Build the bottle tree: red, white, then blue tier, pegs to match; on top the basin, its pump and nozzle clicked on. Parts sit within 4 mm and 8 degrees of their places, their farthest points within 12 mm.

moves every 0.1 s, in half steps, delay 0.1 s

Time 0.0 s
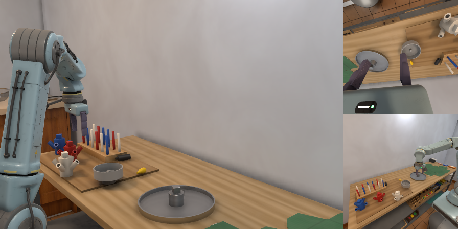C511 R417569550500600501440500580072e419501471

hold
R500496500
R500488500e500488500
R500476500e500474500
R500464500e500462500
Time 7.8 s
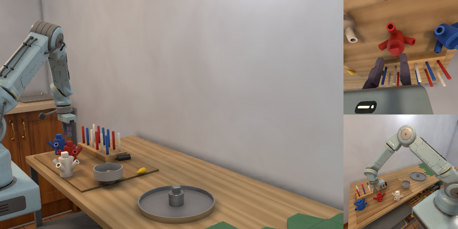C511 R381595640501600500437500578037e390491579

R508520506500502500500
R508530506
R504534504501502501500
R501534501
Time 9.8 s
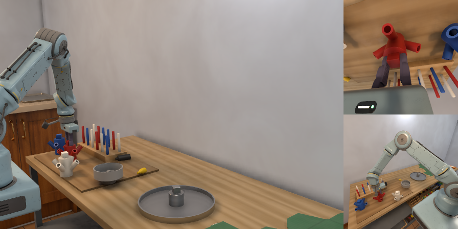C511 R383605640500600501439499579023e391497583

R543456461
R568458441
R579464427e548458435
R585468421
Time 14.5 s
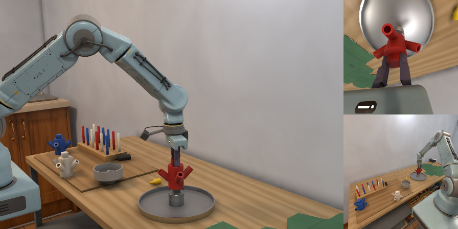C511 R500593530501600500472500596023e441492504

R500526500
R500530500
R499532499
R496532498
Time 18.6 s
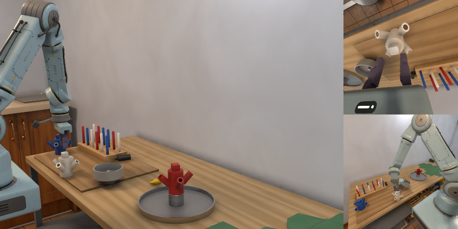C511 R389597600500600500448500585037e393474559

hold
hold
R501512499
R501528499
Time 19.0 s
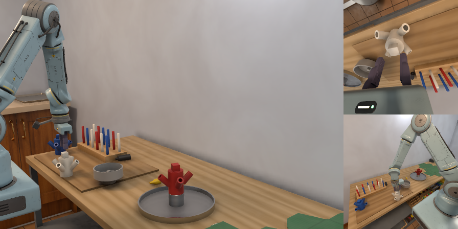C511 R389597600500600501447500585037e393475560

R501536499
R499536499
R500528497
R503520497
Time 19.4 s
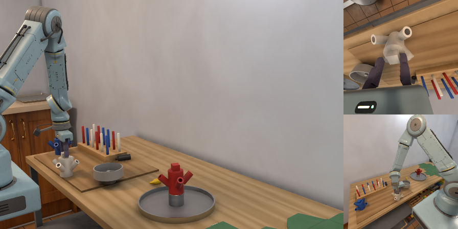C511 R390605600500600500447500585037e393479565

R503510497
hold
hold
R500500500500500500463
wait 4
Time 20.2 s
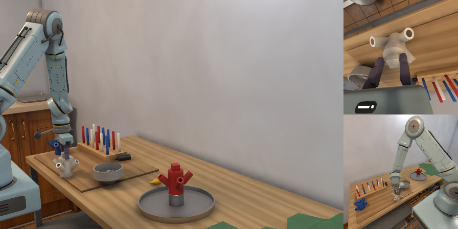C511 R390607600500600500447500585037e393481567

hold
hold
R500500500
hold
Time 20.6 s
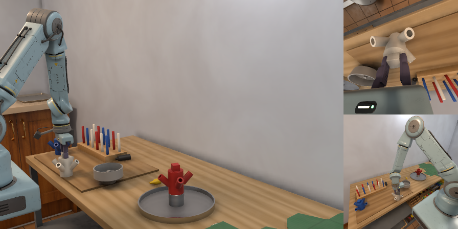C511 R390607600500600500447500585024e393481567

hold
hold
hold
R501484499
R507466496
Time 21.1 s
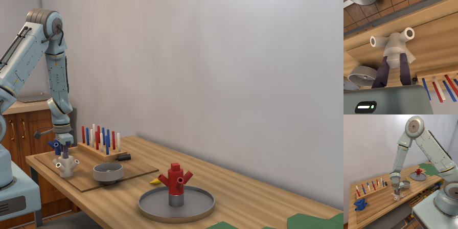C511 R390606599500600500447500585023e393480566

R526452484500502500500
R549444470
R572442456500504500500
R589442445500506500500
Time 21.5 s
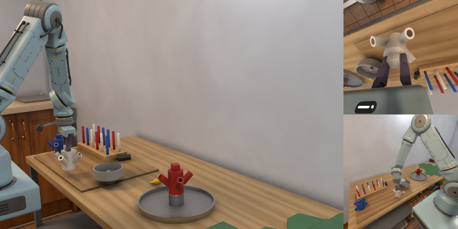C511 R396597596500600500448500585023e396474557

R593448441500506500500
R596452438500506500500e529478414
R600454437500508500500e526482420
R599456438500508500500e518486430
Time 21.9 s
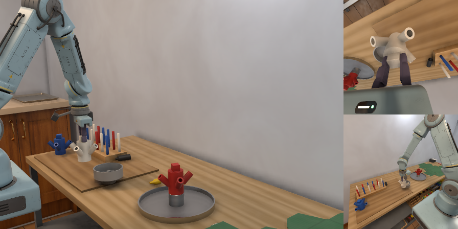C511 R416585583500600500452500588023e403468537

R599458438499508499500e514490437
R599462438499510499500
R603462437500510500500
R602464436500508500500
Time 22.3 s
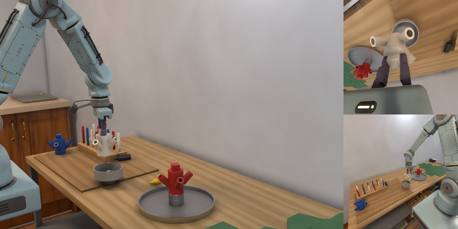C511 R438576569500600500458500591023e407465523

R600468437499508499500
R602468438499508499500
R600470437500508500500
R602474436501508499500
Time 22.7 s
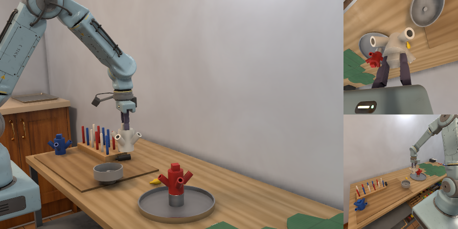C511 R461568555500600499464501593023e412467514

R603478437500508497500e542526465
R602480436499508499500e547532468
R602486436500506500500
R590496444500504500500
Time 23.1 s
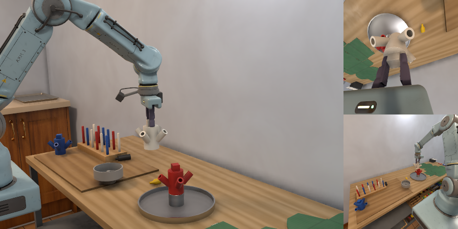C511 R484563540501600499469501595023e421472507

R570512458
R544524471499502499500
R520530486
R504528499
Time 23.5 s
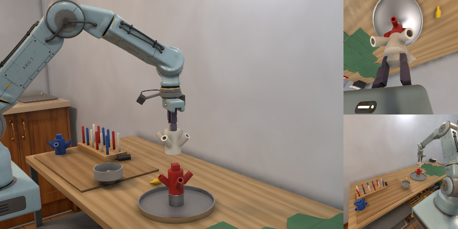C511 R499565530500600499472501596023e430480504

R499518501
hold
hold
hold
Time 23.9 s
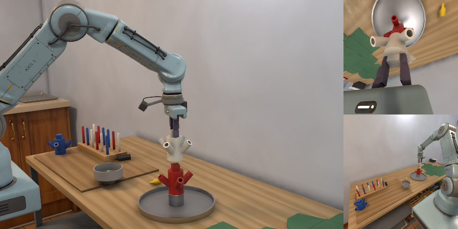C511 R500569530501600499472501596023e432482504

R500512500
R500524500501500501500
R501524501
R500520500
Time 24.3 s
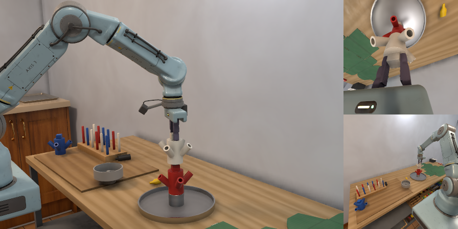C511 R500573530500600499472501596023e433483503

R499518501
R500520500
R500526500500500500500
R499530499
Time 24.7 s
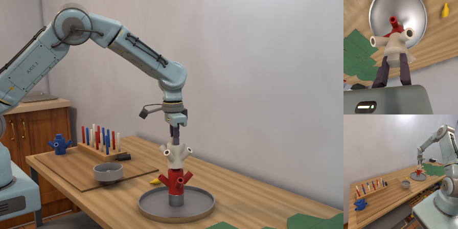C511 R500576530501600499472501596023e434484504

R499532499
R499532499
R497526500
hold
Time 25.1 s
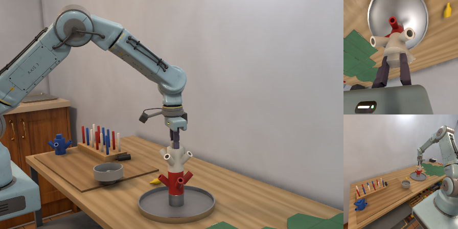C511 R500579530501600499472501596023e435485504

hold
R500512500
R500502500500500500514
R500500500
hold
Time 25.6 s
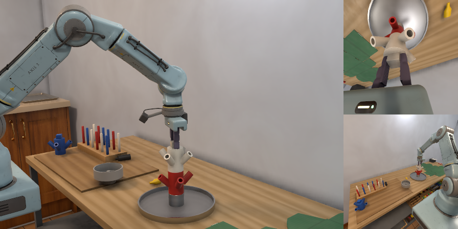C511 R500579530501600499472501596026e435485504

hold
R499498501
R498484504
R498468507
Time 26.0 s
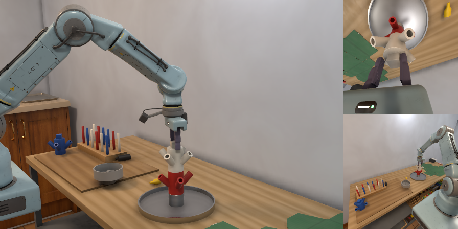C511 R500579530501600499472501596037e435485504

R493450510500498500500
R484440518500496500500
R461444540500492500500e463466508
R436452564500488500500
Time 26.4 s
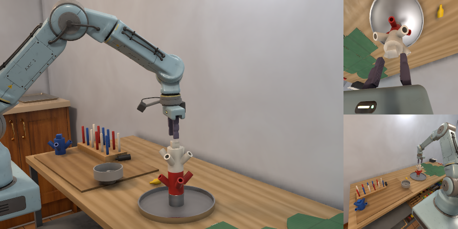C511 R498569532502600499470501596037e430480505

R421464579500486500500
R415476585500484500500
R412486587500482503500
R409492590500480503500
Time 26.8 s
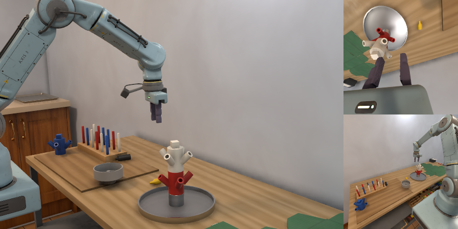C511 R482560549502600499461501592037e420472511

R413496589500478500500
R412498587500476500500e474486531
R409502590500474500500e480492531
R412504587500474500500
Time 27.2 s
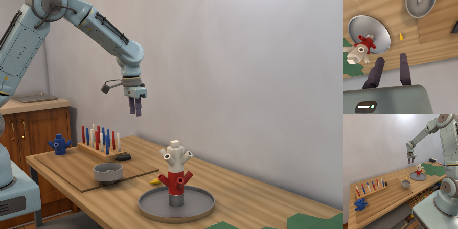C511 R462559568501600500446501584037e412467518

R412506587501474501500
R410508589501474501500
R413510589500474500500
R415510587500472500500
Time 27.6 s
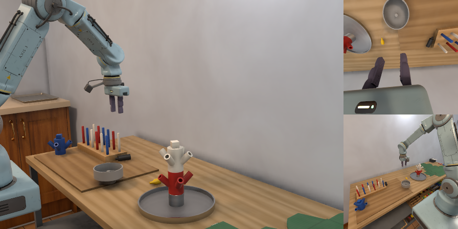C511 R442560588501600500430501571037e408467527

R413512586501472501500
R412514587500472503500
R412516587500472500500e497526564
R412518587500472500500
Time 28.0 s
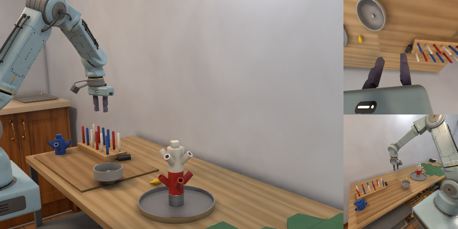C511 R423563608500600500416500555037e406470540

R413520586501474501500
R412522587501474501500
R415522585500474500500
R415524585500476500500
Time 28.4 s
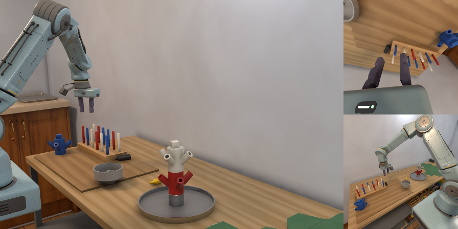C511 R404567627500600500407500536037e404477555

R413528586500476500500
R415530585503478500500e470556579
R415534585503480500500e466562577
R415540585500480500500
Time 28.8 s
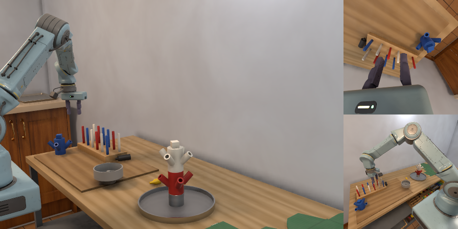C511 R384573646500600500402500519037e397488573

R416546583500482500500
R421554579501484501500
R435562565501486501500
R452566549501490499500
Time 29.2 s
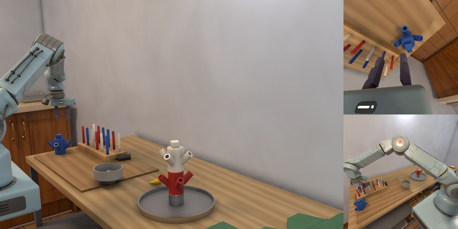C511 R366583664500600500400500505037e386504590

R475556526
R494542508501498501500
R503520500
R500506500
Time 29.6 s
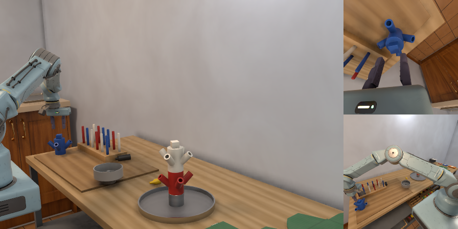C511 R359596671500600500400500500037e380516597

hold
hold
hold
hold
R501514499
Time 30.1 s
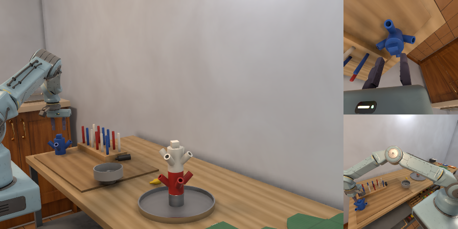C511 R359596671500600501400500500037e380516597

R501528499
R503538500
R503538500
R503530500
